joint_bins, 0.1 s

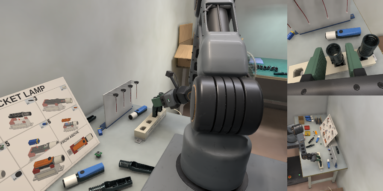R joints 72 43 124 -71 -59 14, 338 -357 124, 89 -12 -44, -14 -99 0, 38. Torso joints 577. Base. Camera 47 375 490, 41 -82 -40, -90 -44 0

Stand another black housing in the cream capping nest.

128 128 128 128 128 128 103 128 128 128 128
